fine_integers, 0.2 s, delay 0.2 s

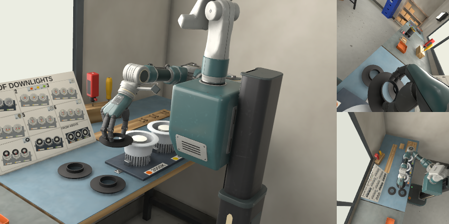R 357 64 136, 0 1 -100, -3 100 1, 52, tips 15 11 124, 24 78 125, 6 78 125, -10 42 56, -22 42 51. Base. Camera -474 968 664, 54 -78 -33, -80 -59 9
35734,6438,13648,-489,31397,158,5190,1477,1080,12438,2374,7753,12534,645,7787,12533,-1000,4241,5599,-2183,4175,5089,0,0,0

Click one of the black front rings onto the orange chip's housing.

34960,-3102,15894,-508,31408,29,3721,1536,2667,12256,2284,6889,12428,639,7158,12416,-1012,4263,5574,-2146,4176,5084,6,1,1
